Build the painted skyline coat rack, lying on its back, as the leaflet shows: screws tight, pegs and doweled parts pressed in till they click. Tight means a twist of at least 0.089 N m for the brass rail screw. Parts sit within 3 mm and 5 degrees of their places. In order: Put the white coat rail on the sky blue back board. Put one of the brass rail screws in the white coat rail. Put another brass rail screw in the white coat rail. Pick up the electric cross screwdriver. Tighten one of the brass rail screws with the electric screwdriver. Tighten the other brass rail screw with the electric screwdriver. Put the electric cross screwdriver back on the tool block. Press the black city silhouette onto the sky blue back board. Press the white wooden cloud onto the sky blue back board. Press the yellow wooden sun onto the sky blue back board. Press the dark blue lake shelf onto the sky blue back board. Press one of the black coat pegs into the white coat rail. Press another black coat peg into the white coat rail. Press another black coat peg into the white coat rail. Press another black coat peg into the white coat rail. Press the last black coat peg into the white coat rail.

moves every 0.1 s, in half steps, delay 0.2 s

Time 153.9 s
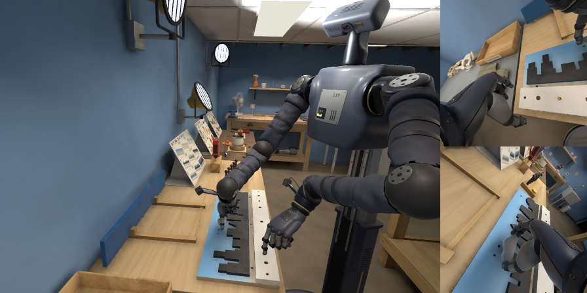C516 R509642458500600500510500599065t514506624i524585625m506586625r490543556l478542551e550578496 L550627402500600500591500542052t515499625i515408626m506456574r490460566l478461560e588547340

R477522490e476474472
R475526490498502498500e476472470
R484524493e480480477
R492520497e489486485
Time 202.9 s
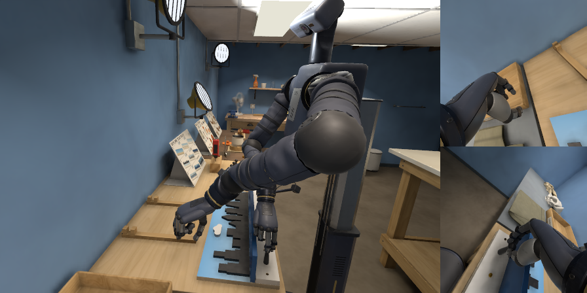C516 R545632409500600497489497401012t514533623i525558625m508562625r490543556l478542551e541580515 L481612392489599499599511509019t515477624i516430625m506457574r490460566l478461560e542525332

Rt505531487
Rt504523491i497487495m500485493
R498510502t502508498i499496499m500495498e508504501
R498502500t500499500i500501500m501501500e512508499
R500502500t500498500i500502500m500502500
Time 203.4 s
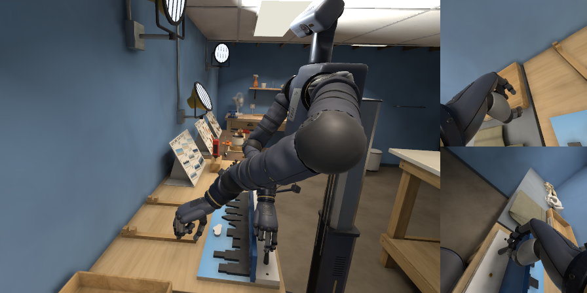C516 R545632409500600497489497401011t514534623i525557625m506563625r490543556l478542551e541580515 L481612392489599499599511509019t515477624i516430625m506457574r490460566l478461560e542525332

R500500500t500497500i500503500m500503500
R500486500t500497500i500504500m500503500e510504501
R500472500t501490501i501513500m500509500r500498504l500499504e520510499
R500470500i499512500m500506500l500499503e520510499
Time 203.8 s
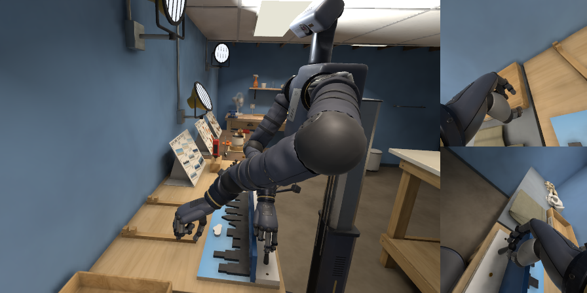C516 R545632409500600498489498401018t514530623i525561625m506566626r490543556l478542551e543582515 L481612391489599499599511509019t515477624i516430625m506457574r490460566l478461560e542525332

R500476500t501494501i499508500r500498507l501498506e512508499
R500486500r500500504l500500503e506504498
R500494500r500500504l500500503
Rl500500502
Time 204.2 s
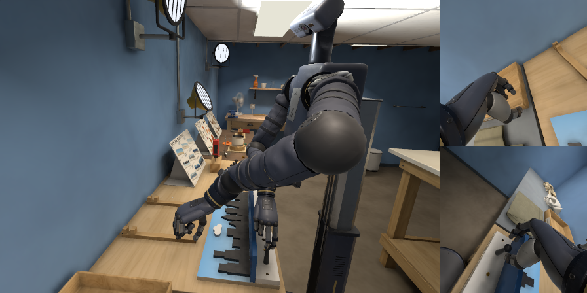C516 R545626409500600498489498401036t515521624i524572625m506572626r490541561l478540556e546583514 L481612392489599499599511509019t515477624i516430625m506457574r490460566l478461560e542525332

Rr500500502
Rr500500502
Rl501500501
Rr500499501
hold
R500498504l500499501
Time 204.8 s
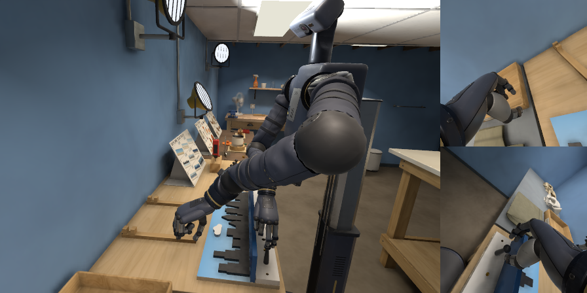C516 R545625409500600498489498401036t515522625i524572625m506572626r490541566l479540559e546583514 L481612391489599499599511509019t515477624i516430625m506457574r490460566l478461560e542525332

R495492520498502500500
R487484541494504502500
R477478569490510501500
R470472592486516501500
R462474610484524503500
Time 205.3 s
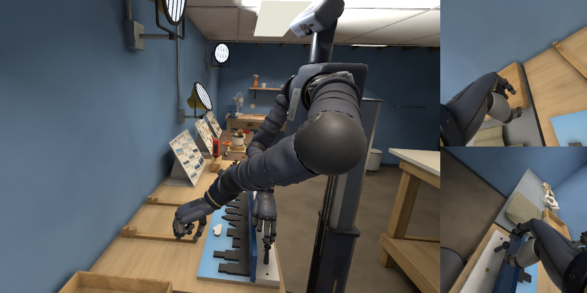C516 R543623415499600495487495401036t515522625i524572625m506572626r490540566l479539560e546583525 L481612391489599499599511509019t515477624i516430625m506457574r490460566l478461560e542525332

R460478618482530505500
R460484620484534505500
R462490620485536507500
R464496620487538507500
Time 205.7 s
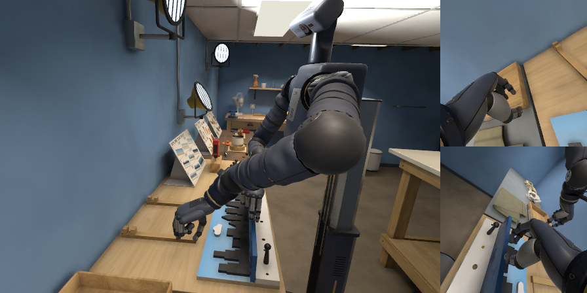C516 R534617439495598482469482407036t515522625i524572625m506572626r490540566l479539560e557581552 L481612392489599499599511509019t515477624i516430625m506457574r490460566l478461560e542525332

R466500622489542507500
R468504622492544505500
R472506622494544506500
R474508622496544506500
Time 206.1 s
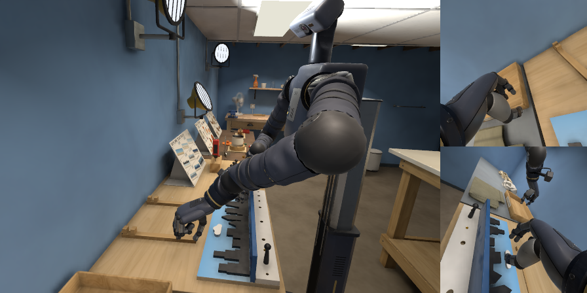C516 R526616461485596477447472420036t515522625i524572625m506572626r490540566l479539560e572575568 L481612392489599499599511509019t515477624i516430625m506457574r490460566l478461560e542525332

R476508623498546504500e588458538
R480510623500546502500e582460526
R482510623500546502500e577464515
R484512623502548500500e570468509
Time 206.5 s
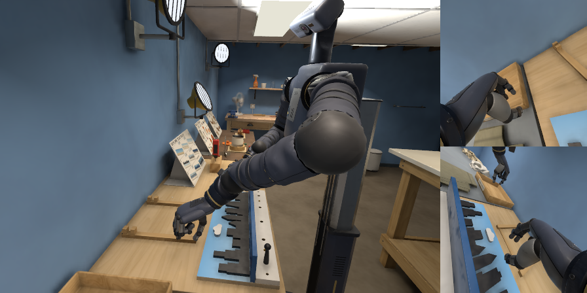C516 R519617491473594481423467446036t515522625i524572625m506572626r490540566l479539560e596564581 L481612392489599499599511509019t515477624i516430625m506457574r490460566l478461560e542525332

R486512623502550498500e560472504
R489510626502550494500e548472503
R491510626503550492500e538474507
R493508626503550490500
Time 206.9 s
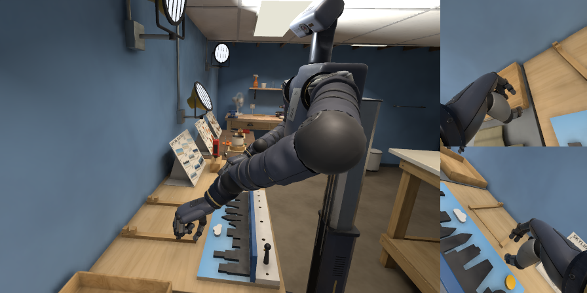C516 R516619518469595491409468475036t515522625i524572625m506572626r490540566l479539560e609556584 L481612392489599499599511509019t515477624i516430625m506457574r490460566l478461560e542525332

R495508626503550488500
R499506628501550486500
R503508629499550484500e497464522
R505508629497550482500e486458527
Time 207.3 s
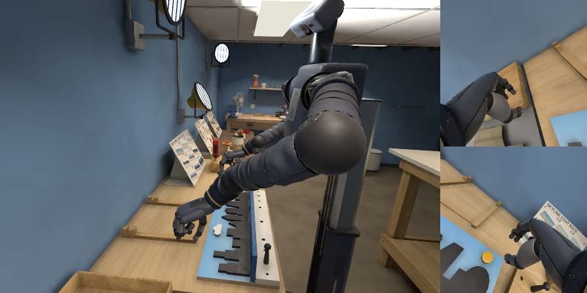C516 R514620546475597502404475509036t515522625i524572625m506572626r490540566l479539560e612550586 L481612392489599499599511509019t515477624i516430625m506457574r490460566l478461560e542525332

R507508627495550480500e480458527
R510510615491544479500e478456527
R511512599491536481500e476458524
R509510573493526485500e481474515
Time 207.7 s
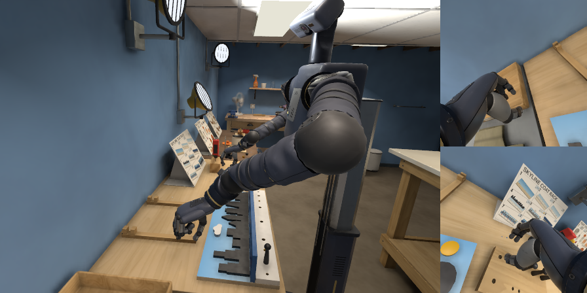C516 R516621573490599504411489544036t515522625i524572625m506572626r490540566l479539560e608540592 L481612392489599499599511509019t515477624i516430625m506457574r490460566l478461560e542525332

R507508547497516490500e487488507
R504506522498508496500e494494504
hold
R502502500
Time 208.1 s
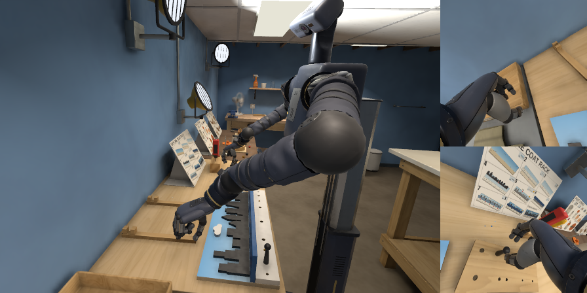C516 R518624587500600500419500558036t515522625i524572625m506572626r490540566l479539560e605536595 L481612392489599499599511509019t515477624i516430625m506457574r490460566l478461560e542525332

hold
hold
hold
R502512500
R502524500
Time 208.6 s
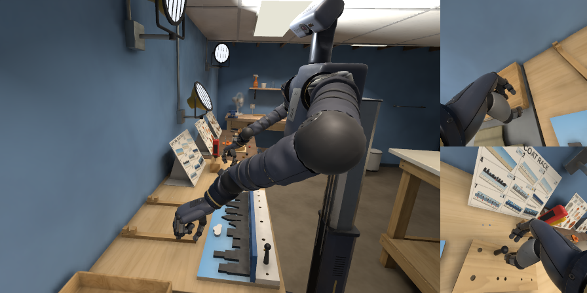C516 R518624587500600500419500559036t515522625i524572625m506572626r490540566l479539560e605536595 L481612392489599499599511509019t515477624i516430625m506457574r490460566l478461560e542525332

R500530500
R500530500
R500526500
R500520500
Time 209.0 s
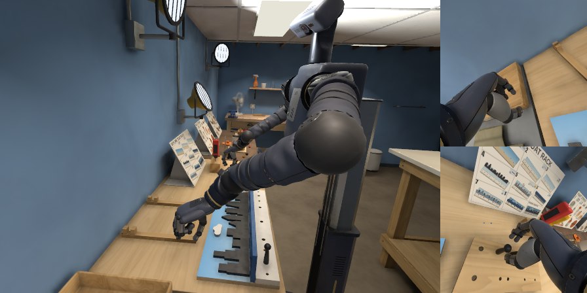C516 R518630587500600500419500559036t515522625i524572625m506572626r490540566l479539560e606542592 L481612392489599499599511509019t515477624i516430625m506457574r490460566l478461560e542525332

hold
R500502498
hold
Rt500506500i499495500m500494500
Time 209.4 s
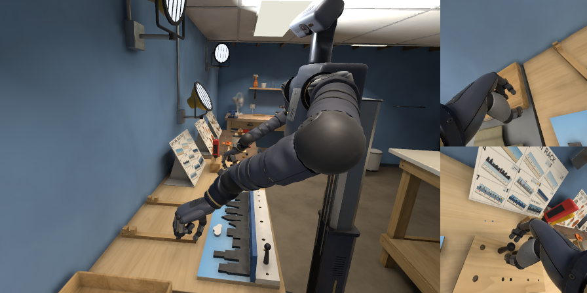C516 R518633587500600500419500559036t515522625i524572625m506572626r490540566l479539560e607544591 L481612392489599499599511509019t515477624i516430625m506457574r490460566l478461560e542525332

hold
Rt500506500i500495500m500494500
Rt500505500i500495500m500494500
Rt500505500i500495500m500494500
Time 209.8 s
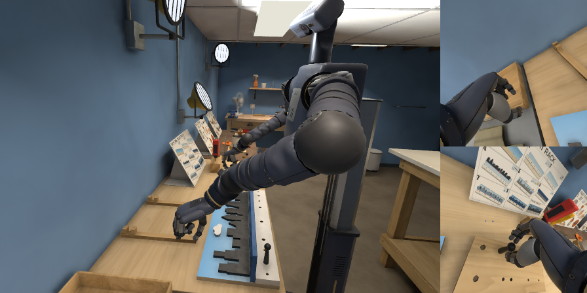C516 R518633587500600500419500559025t515527625i523567625m506567626r490540566l479539560e607544591 L481612392489599499599511509019t515477624i516430625m506457574r490460566l478461560e542525332

Rt500505500i500495500m500494500
Rt500501500i500495500m500499499
Ri500495500m500499499
Rt500500499i500494500
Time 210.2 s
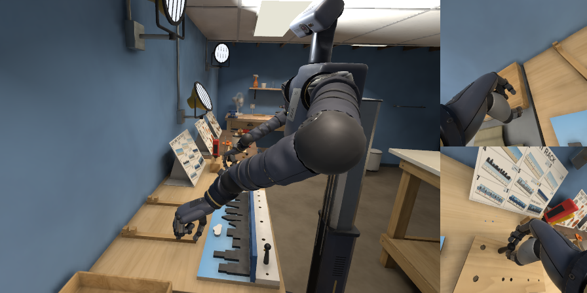C516 R518633587500600500419500559017t515530625i524562626m506562626r490540566l479539560e607544591 L481612392489599499599511509019t515477624i516430625m506457574r490460566l478461560e542525332

Rt500507498i500498499m500496499
Rt501515496i499497498m500493498r500500498l500501498
Rt502517496i499497498r500500497l501500497
Rt502515496i499495498m500493497
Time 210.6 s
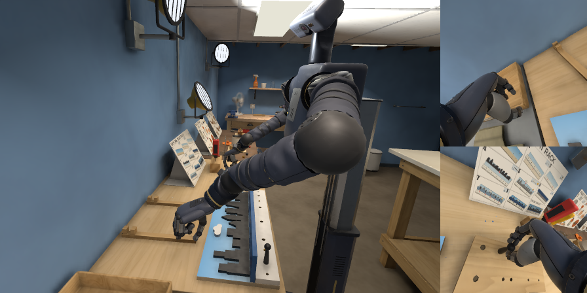C516 R518633587500600500419500559016t515530625i524559626m506562626r490540566l479539560e607544591 L481612392489599499599511509019t515477624i516430625m506457574r490460566l478461560e542525332

Rt501513496i499494498r500500497l501501497
Rr500500497l501500497
hold
Rr500500497l500500498
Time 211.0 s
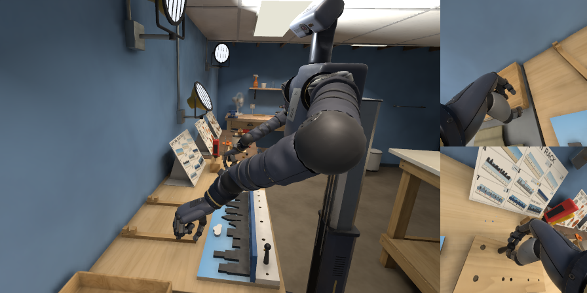C516 R518633587500600500419500559014t515532624i524560625m507562626r490540562l479540555e607544591 L481612392489599499599511509019t515477624i516430625m506457574r490460566l478461560e542525332

R500494500
R500484502t501514496i498493498m499492497r500501497l500500498
R500476502l500501498
R502474500500500498500
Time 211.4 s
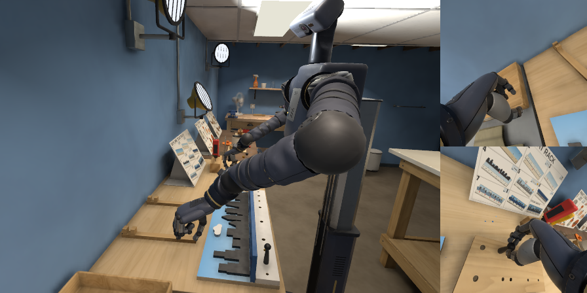C516 R518631587499600500419500559014t515532624i524560625m506562626r491540559l479540553e607543592 L481612392489599499599511509019t515477624i516430625m506457574r490460566l478461560e542525332

R503474486500494500500t501515496r499501499
R507476462500482500500m500492496l500501499
R511478433502466502500t501516495i499492497r499501499e501470510
R517480405504452504500m500491496r500501499e501474508
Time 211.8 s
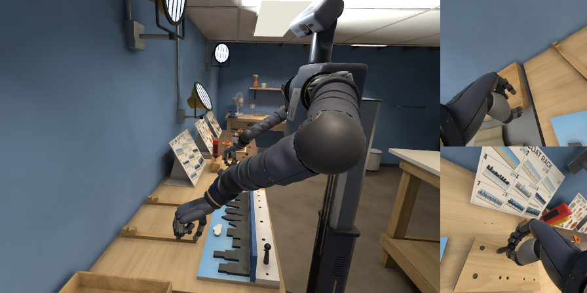C516 R519626583500600500416500554014t515532625i523561625m506561626r490541557l479541552e606537594 L481612392489599499599511509019t515477624i516430625m506457574r490460566l478461560e542525332

R518480385502444506500r500502499e502484504
R517478375501440508500t501518494i499492497e500490504
R515476373501438510500
R513476373499438512500
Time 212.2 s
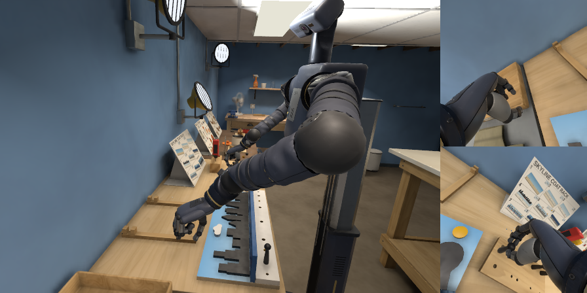C516 R522621560495600501401495516014t515532625i524560625m506561625r490543556l478541551e607533595 L481612392489599499599511509019t515477624i516430625m506457574r490460566l478461560e542525332

R511476372497440514500
R511474372495438514500
R511472374493438514500
R510472376491438513500
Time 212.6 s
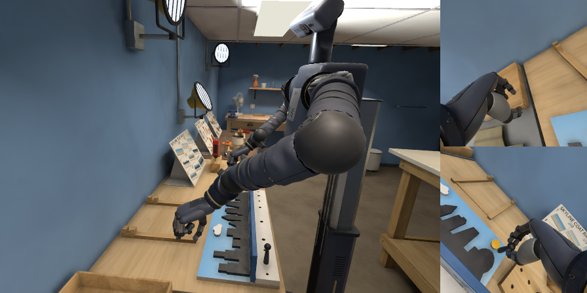C516 R525615531486599496406485470014t515532625i524560625m506561625r490543556l478541551e605537594 L481612392489599499599511509019t515477624i516430625m506457574r490460566l478461560e542525332

R512470377489438513500
R516466377487440513500
R520466379487440511500
R526466380485440509500
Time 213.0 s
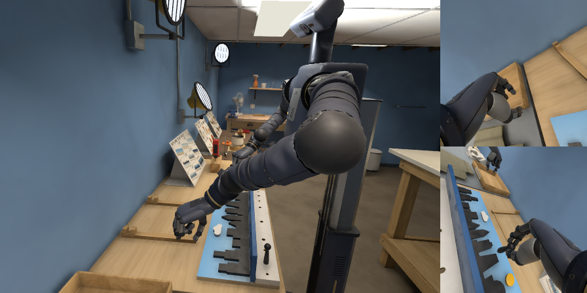C516 R528609504481596482430473433014t515532625i524560625m506561625r490543556l478541551e595544594 L481612392489599499599511509019t515477624i516430625m506457574r490460566l478461560e542525332

R536468382487440507500
R546474383490440503500
R554486383494442500500
R558502386504446498500
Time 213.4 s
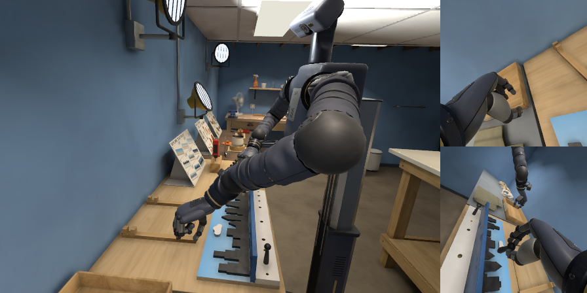C516 R536602478487593466467464413014t515532625i524560625m506561625r490543556l478541551e576553589 L481612392489599499599511509019t515477624i516430625m506457574r490460566l478461560e542525332

R554526387516452497500
R540552388530458496500
R517568395536466498500e396564355
R498570408536474500500
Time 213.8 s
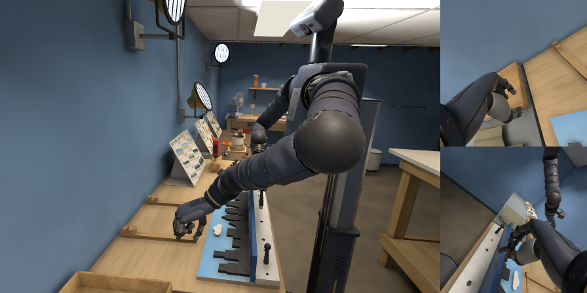C516 R548608454500597475500475403014t515532625i524560625m506561625r490543556l478541551e554569568 L481612392489599499599511509019t515477624i516430625m506457574r490460566l478461560e542525332

R489558431530484502500
R489540457520490501500
R493522480512494503500
R498510494
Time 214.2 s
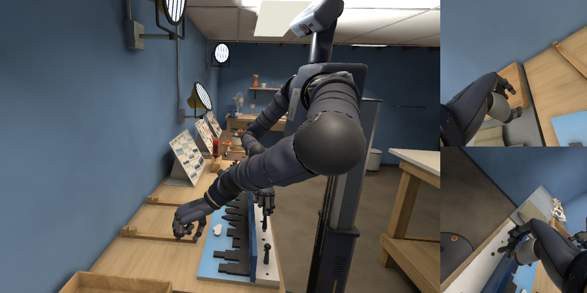C516 R546620438501600498515497401014t515532625i524560625m506561625r490543556l478541551e540575543 L481613391489599499599511509019t515477624i516430625m506457574r490460566l478461560e542525332

R498502498
R498500498
hold
hold
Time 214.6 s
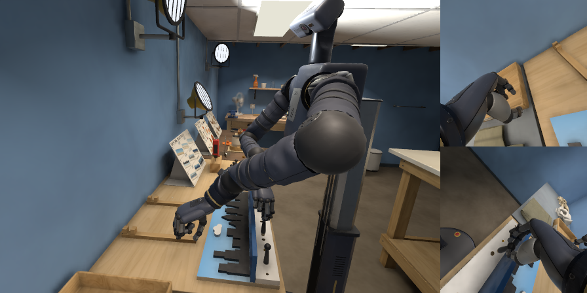C516 R546622438500600500516500401014t515532625i524560625m506561625r490543556l478541551e539576540 L481612392489599499599511509019t515477624i516430625m506457574r490460566l478461560e542525332

hold
hold
R507514509
R513526515
R509530515500500498500
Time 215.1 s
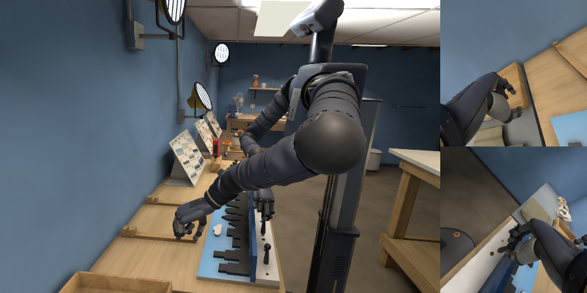C516 R546622437500600500516500401014t515532625i524560625m506561625r490543556l478541551e539576541 L481612392489599499599511509019t515477624i516430625m506457574r490460566l478461560e542525332

R503526508
R502520504
R502514500
hold
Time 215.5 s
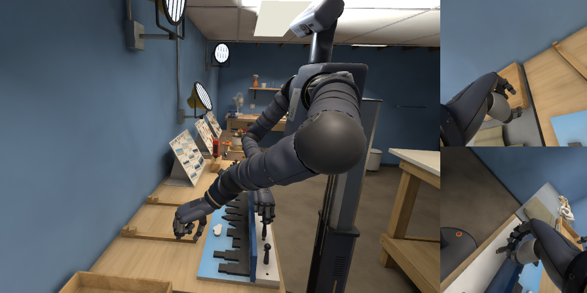C516 R548628440501600500516500401014t515532625i524560625m506561625r490543556l478541551e542577543 L481612392489599499599511509019t515477624i516430625m506457574r490460566l478461560e542525332

R500504500
hold
hold
R500510500t501521493i498490497m500488495
R500516500t502531487i497485495m499483492
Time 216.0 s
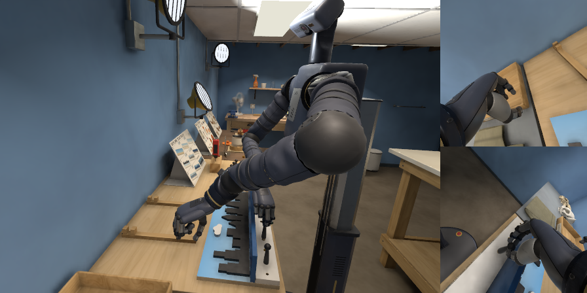C516 R548629440501600499516499401014t515532624i524560625m506561625r490543556l478541551e543577543 L481612392489599499599511509019t515477624i516430625m506457574r490460566l478461560e542525332

R502518502t503534485i497484494m499482491
R502520502t503534484i497483493
R500522504m499482491
R498524504
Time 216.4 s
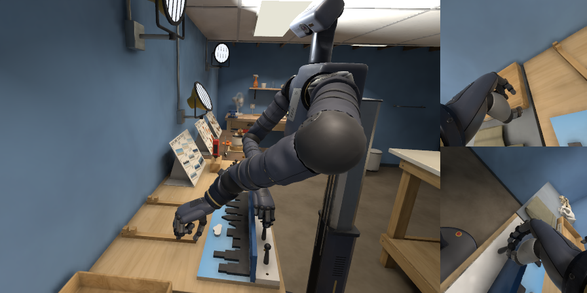C516 R548631440501600499516499401012t515533624i525559625m507561625r490543556l478541551e543577543 L481612392489599499599511509019t515477624i516430625m506457574r490460566l478461560e542525332

hold
Rt505534484i495485494m499482492
hold
hold
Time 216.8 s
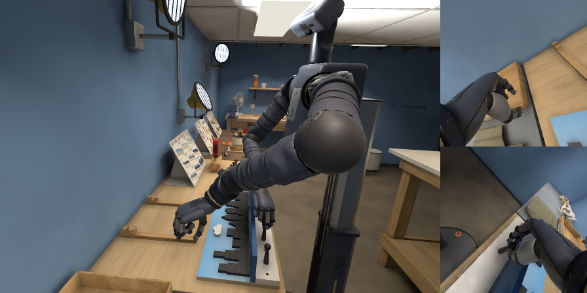C516 R548632440501600499516499401011t514534624i525558625m505562625r490543556l478541551e543578543 L481612392489599499599511509019t515477624i516430625m506457574r490460566l478461560e542525332

R498510502t503518494i499492497m501490496
R500502500t501500500i501500500m501500500
Rt501498500i501501500m501501500
R500500500t501497500i501503500m501502500
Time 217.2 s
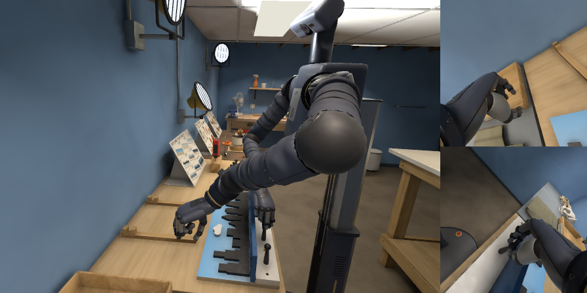C516 R548632440501600499516499401013t514533624i525559625m504563626r490543556l478541551e543578543 L481612392489599499599511509019t515477624i516430625m506457574r490460566l478461560e542525332

R500488500t500497500i500504500m501503500
R500474500t501493500i500509500m501508500r500499502l500499501
R500470500t501492500i499510500m501509499r500497503l501497503
R500474502m501505499r500499505l500498505
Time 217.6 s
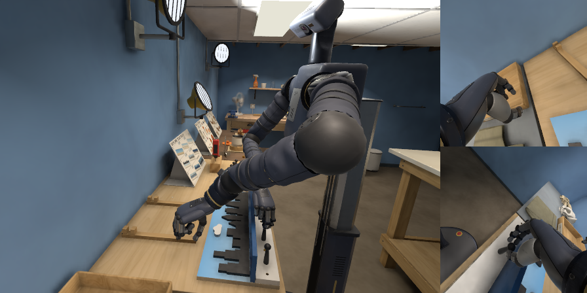C516 R548629440501600499516499401022t514528624i525564625m505567626r490543556l478541551e543577543 L481612392489599499599511509019t515477624i516430625m506457574r490460566l478461560e542525332

R500484500m501502500r500499503
Rr500500502l500500502
Ri499501500r500501504l501500502
Rr500501504
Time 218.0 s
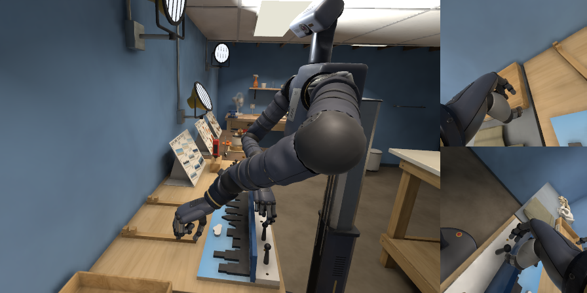C516 R548626440501600500516499401035t515522624i524571625m506572625r490541561l478539556e542577543 L481612391489599499599511509019t515477624i516430625m506457574r490460566l478461560e542525332

hold
Rr500500502l500500502
Rr500499501
Rl500500502
R500498504r500499501
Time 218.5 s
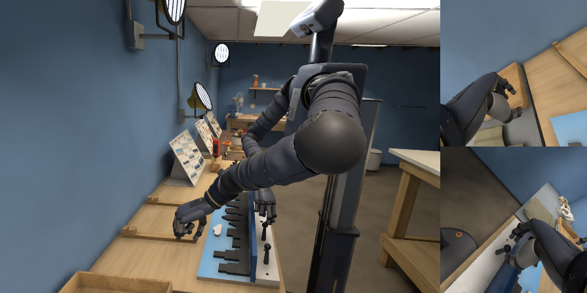C516 R548626440501600500516499401035t515522624i523572625m506572625r490541565l478539559e542577543 L481612392489599499599511509019t515477624i516430625m506457574r490460566l478461560e542525332

R498490522500502500500
R497482546500504500500
R495474576498508500500
R491470600498514500500
R488472617500520500500
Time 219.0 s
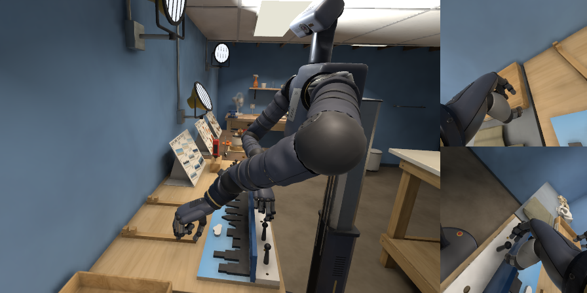C516 R548623446501600499514499401035t515522624i523572625m506572625r490541566l479539560e544573553 L481612391489599499599511509019t515477624i516430625m506457574r490460566l478461560e542525332

R485478627500524500500
R483486629500528500500
R481492629500530500500
R479498629502532500500
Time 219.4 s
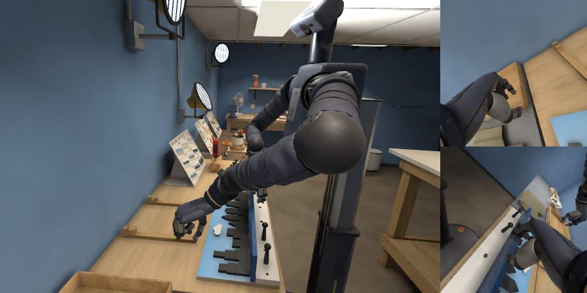C516 R544617472500600498498498400035t515522624i523572625m506572625r490541566l479539560e557560579 L481612392489599499599511509019t515477624i516430625m506457574r490460566l478461560e542525332

R477502629502532500500
R477506629502532498500
R477508629502532498500
R477508629502532500500
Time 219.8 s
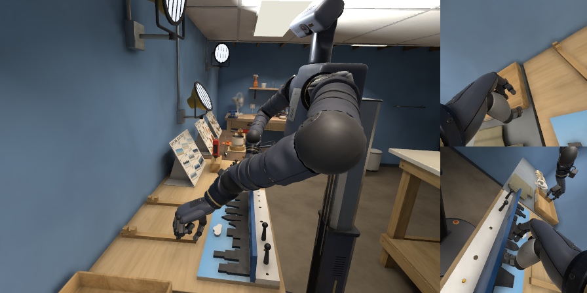C516 R540617501500600499474499403035t515522624i523572625m506572625r490541566l479539560e574539595 L481612392489599499599511509019t515477624i516430625m506457574r490460566l478461560e542525332

R477508629502532500500
R479510629502534500500
R479510627502532500500
R480510617500528500500
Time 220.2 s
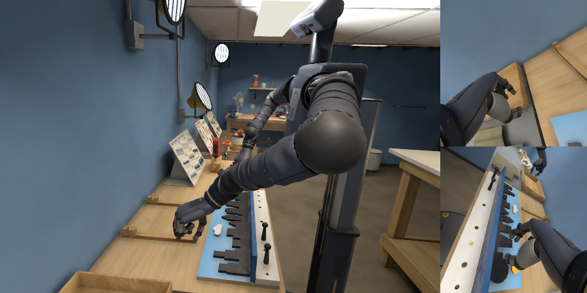C516 R535618529500600500451500413035t515522624i523572625m506572625r490541566l479539560e586521601 L481612392489599499599511509019t515477624i516430625m506457574r490460566l478461560e542525332

R483508607500526500500
R485508601502526500500
R485508599502526500500
R485508601500526500500
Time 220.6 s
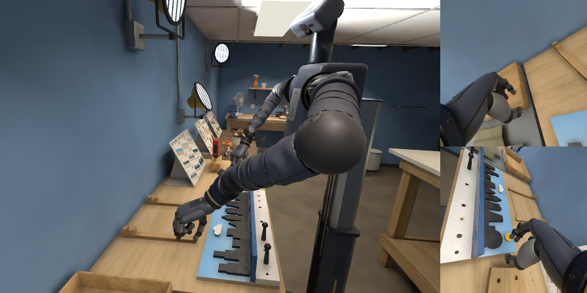C516 R531620551500600500435500424035t515522624i523572625m506572625r490541566l479539560e590515601 L481612392489599499599511509019t515477624i516430625m506457574r490460566l478461560e542525332

R485508609500528500500
R484510619500530500500
R486508593500524500500
R490504553500514500500
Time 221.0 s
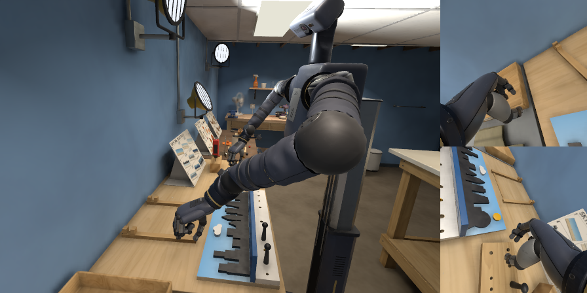C516 R527622577500600500419501441035t515522624i523572625m506572625r490541566l479539560e592512601 L481612392489599499599511509019t515477624i516430625m506457574r490460566l478461560e542525332

R496502530500508500500
R496502524500506500500
R496502526502508500500
R496502528502508500500
